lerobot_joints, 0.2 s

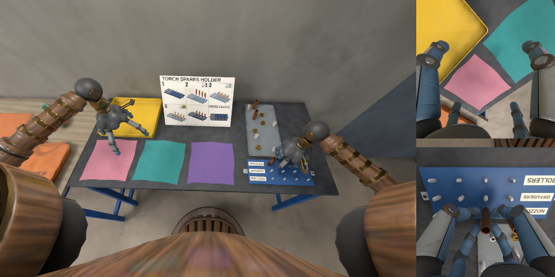R joints 93 60 -112 126 54 -92 -6, 446 -390 68, 0 0 -100, 71 71 0, 38, tips 0 -29 178, 28 0 178, 0 29 178, -28 0 179. L joints 84 67 -95 119 67 -97 125, 528 441 168, 0 0 -100, 0 -100 0, 195, tips 0 110 179, 110 0 179, 0 -110 179, -110 0 179. Torso joints 469. Base. Camera 102 3 848, 51 2 -86, 3 -100 0
{"right_j1.pos": 93.0, "right_j2.pos": 60.2, "right_j3.pos": -111.7, "right_j4.pos": 126.5, "right_j5.pos": 53.6, "right_j6.pos": -91.9, "right_j7.pos": -6.4, "right_grip.pos": 19, "right_thumb_x.pos": 0.0, "right_thumb_y.pos": -28.8, "right_thumb_z.pos": 178.4, "right_index_x.pos": 27.7, "right_index_y.pos": 0.3, "right_index_z.pos": 178.5, "right_middle_x.pos": 0.0, "right_middle_y.pos": 28.7, "right_middle_z.pos": 178.1, "right_ring_x.pos": -28.3, "right_ring_y.pos": 0.1, "right_ring_z.pos": 178.8, "left_j1.pos": 83.9, "left_j2.pos": 66.8, "left_j3.pos": -94.8, "left_j4.pos": 119.0, "left_j5.pos": 67.3, "left_j6.pos": -97.1, "left_j7.pos": 124.7, "left_grip.pos": 100, "left_thumb_x.pos": 0.0, "left_thumb_y.pos": 109.8, "left_thumb_z.pos": 178.8, "left_index_x.pos": 109.8, "left_index_y.pos": 0.0, "left_index_z.pos": 178.8, "left_middle_x.pos": 0.0, "left_middle_y.pos": -109.8, "left_middle_z.pos": 178.8, "left_ring_x.pos": -109.8, "left_ring_y.pos": 0.0, "left_ring_z.pos": 178.8, "t1.pos": 468.8, "forward.pos": 0.0, "left.pos": 0.0, "turn_left.pos": 0.0}

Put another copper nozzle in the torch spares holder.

{"right_j1.pos": 92.9, "right_j2.pos": 60.2, "right_j3.pos": -111.7, "right_j4.pos": 126.5, "right_j5.pos": 53.5, "right_j6.pos": -91.9, "right_j7.pos": -6.4, "right_grip.pos": 21, "right_thumb_x.pos": 0.0, "right_thumb_y.pos": -29.6, "right_thumb_z.pos": 178.5, "right_index_x.pos": 29.1, "right_index_y.pos": 0.3, "right_index_z.pos": 178.7, "right_middle_x.pos": 0.0, "right_middle_y.pos": 30.7, "right_middle_z.pos": 178.4, "right_ring_x.pos": -30.3, "right_ring_y.pos": 0.1, "right_ring_z.pos": 179.0, "left_j1.pos": 83.9, "left_j2.pos": 66.8, "left_j3.pos": -94.8, "left_j4.pos": 119.0, "left_j5.pos": 67.3, "left_j6.pos": -97.1, "left_j7.pos": 124.7, "left_grip.pos": 100, "left_thumb_x.pos": 0.0, "left_thumb_y.pos": 109.8, "left_thumb_z.pos": 178.8, "left_index_x.pos": 109.8, "left_index_y.pos": 0.0, "left_index_z.pos": 178.8, "left_middle_x.pos": 0.0, "left_middle_y.pos": -109.8, "left_middle_z.pos": 178.8, "left_ring_x.pos": -109.8, "left_ring_y.pos": 0.0, "left_ring_z.pos": 178.8, "t1.pos": 468.8, "forward.pos": -0.1, "left.pos": -0.1, "turn_left.pos": 0.0}
